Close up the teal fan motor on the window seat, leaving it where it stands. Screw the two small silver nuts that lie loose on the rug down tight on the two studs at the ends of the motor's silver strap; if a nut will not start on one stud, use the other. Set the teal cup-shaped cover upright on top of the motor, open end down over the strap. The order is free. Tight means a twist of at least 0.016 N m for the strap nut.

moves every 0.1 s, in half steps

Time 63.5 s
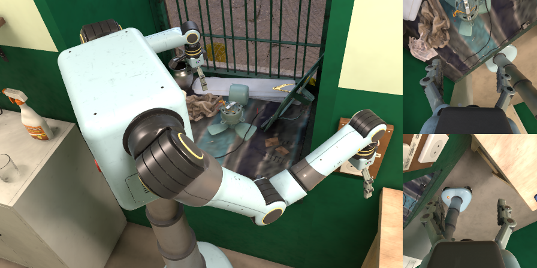C547 R586736412499600500545500411104e520705378 L470745549499600500545500411104e394689525

L500500500500500500476
L500516481500494500500
L503544455500484500460
L504560438500468500465
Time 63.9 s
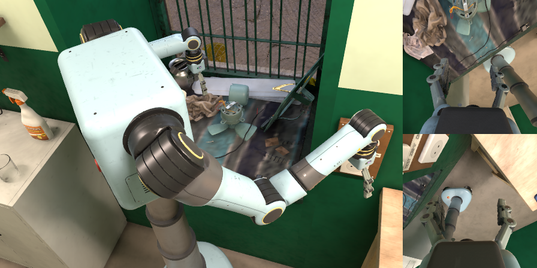C547 R586736412499600500545500411104e520705379 L470751544499600500552500414076e395693521

L503562436500456500460
L504558440500448500472
L505556442500446500467
L506556444502444499500
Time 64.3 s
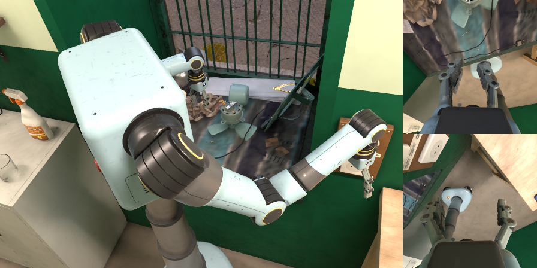C547 R586736412499600500545500411104e520705379 L471762533499600499576500435033e397705506

L505556442501444497484
L505556442499446498500
L506556444500446500500
L506558444500448500500
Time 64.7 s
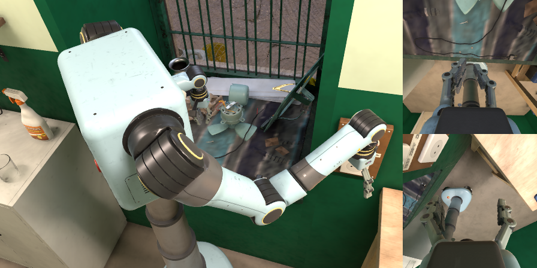C547 R586736412499600500545500411104e520705379 L473776519500600500597500475017e399713491

L504558440500454500500
L503544455500468500500
L502520479
hold
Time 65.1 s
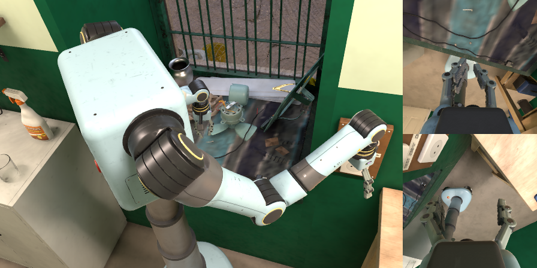C547 R586736411499600500545500411104e520705379 L473783512499600500600501494017e402716479

L500498500499500498500
hold
hold
R499502498 L500504500
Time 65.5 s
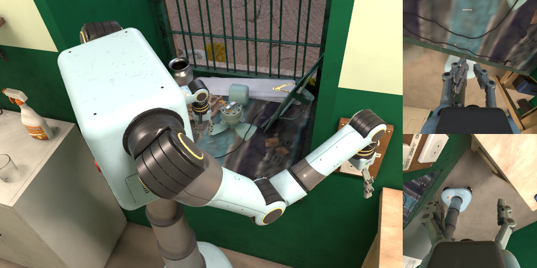C547 R586736412499600500545500411104e520705379 L473783512500600500600500494017e401716479

R500512500e500514500 L500514500e500514500
R500526500e500528500 L500526500e500528500
R498540501e500540500 L500538500e500540500
R500548500e497544499 L500548500e501544497
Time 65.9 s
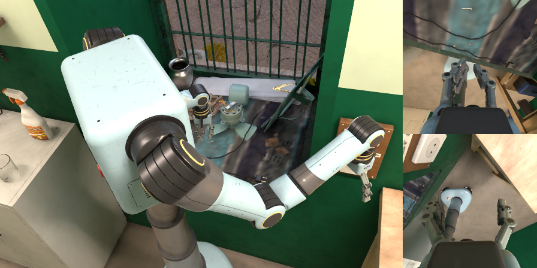C547 R586743412499600500545500411104e520710378 L473790512500600500600500494017e401721479

R499554498e497546499 L500552500e503546497
R499548498e497546499 L500548500e501544497
R500544500e497544499 L497546499e499544498
R500544500e500544500 L497544499e499544498
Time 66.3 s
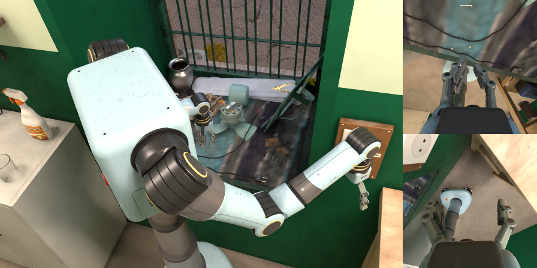C547 R587753412499600500545500411104e519719378 L473800512500600500600500494017e402730479

R498544501e500544500 L498542501e500544500
R500542500e500544500 L500540500e502544499
R500540500e500544500 L500540500e500544500
R500542500e500544500 L500544500e502544499
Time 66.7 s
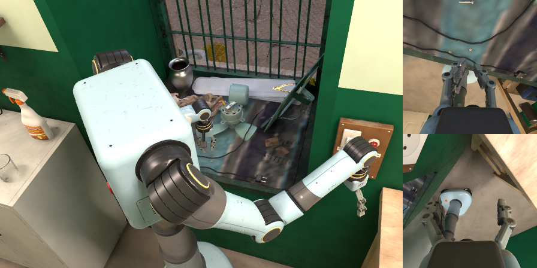C547 R586762412499600500545500411104e519728378 L473809512500600500600500494017e402739479

R500542500e500544500 L500544500e502544499
R500542500e500544500 L499542498e500544500
R500542500e500544500 L499540498e500544500
R500538500e500544500 L498536501e498542501
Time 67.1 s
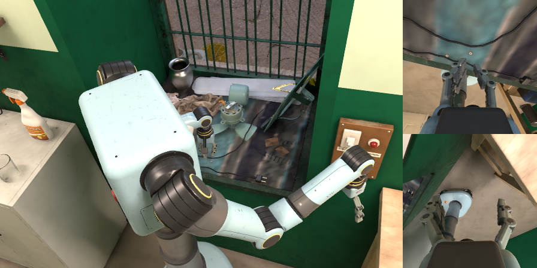C547 R587771412499600500545500411104e519738378 L473818512500600500600500494017e402749479

R500528500e503540501 L500526500e497540503
L500514500
hold
hold
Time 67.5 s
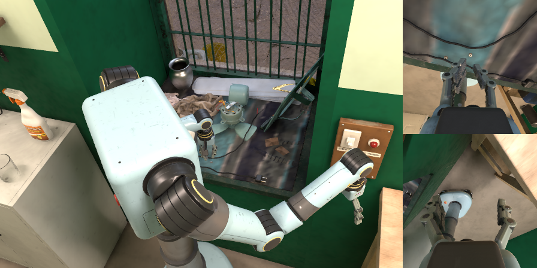C547 R587774412499600500545500411104e520743379 L473820512500600500600500494017e401754479

hold
L500500500
hold
L500510500500494500500
L502522499500488500500
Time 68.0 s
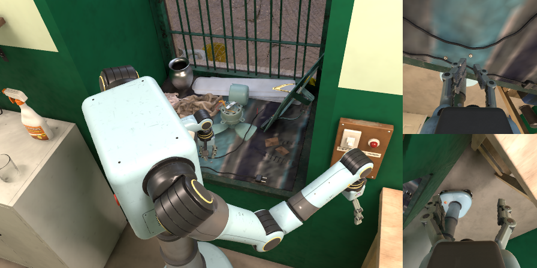C547 R587774412499600500545500411104e520743379 L473822512500600500600500496017e401754479

L502528499500484500500
L503530501500484500500
L503530501502484499500
L503528501502484499500
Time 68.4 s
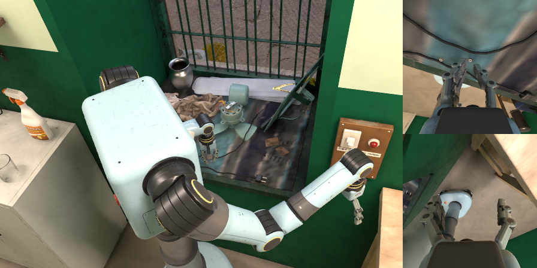C547 R587774412499600500545500411104e520743379 L474828512500600500600500508017e404754478

L502524499500490500500
L500522500500496500500
L499516498
L499512498
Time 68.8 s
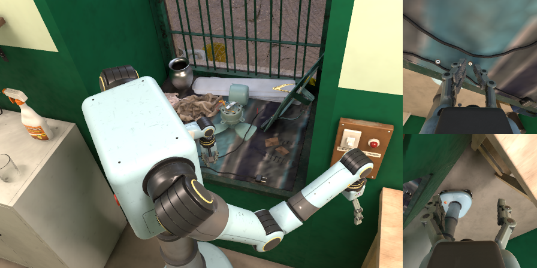C547 R587774412499600500545500411104e520743379 L474832512500600500599500511017e405755477

hold
hold
L502508499
R500500500
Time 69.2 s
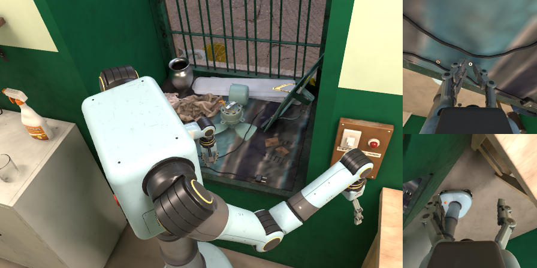C547 R587774412499600500545500411104e520743379 L474832512499600500599501511017e406755477

hold
hold
hold
L500502500
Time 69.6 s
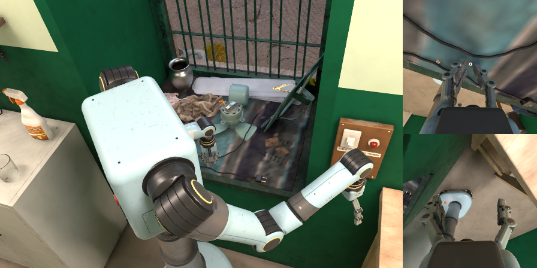C547 R586774412499600500545500411104e520743379 L474832512499600500599501511016e406755477

L500498500
L502498499
L503500497
L501502497
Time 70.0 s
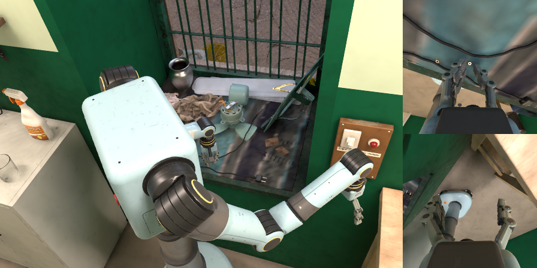C547 R587774412499600500545500411104e520743379 L474832512500600500599500511017e406755477

L499504498
hold
hold
L500500500
L500498500
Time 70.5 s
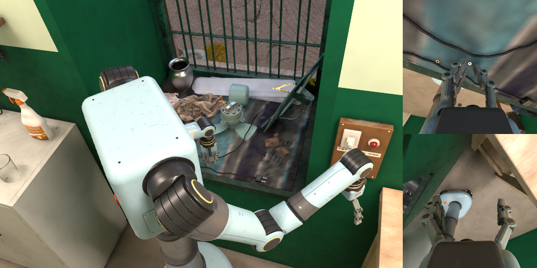C547 R587774412499600500545500411104e520743379 L474832512500600500599500511017e406755477

L499498498
L499498496
L499502496
L499504498
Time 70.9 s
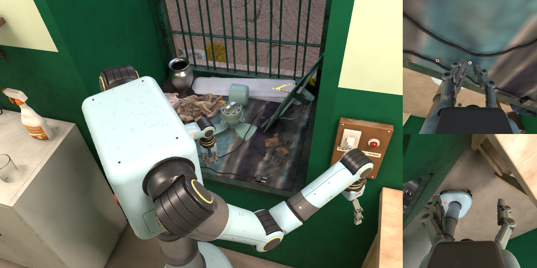C547 R587774412499600500545500411104e520743379 L474832511500600500599500511017e405755477

hold
hold
L500502500500500500491
hold
hold
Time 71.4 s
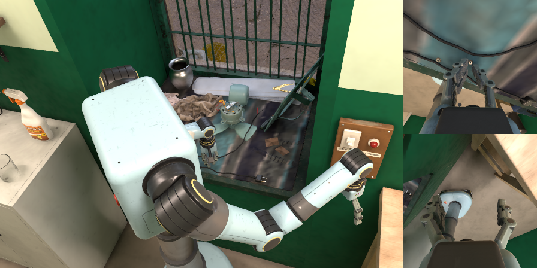C547 R586774412499600500545500411104e520743379 L474832511499600500599500511006e405755477

L500498500
L500494500
L500488500
L500470500
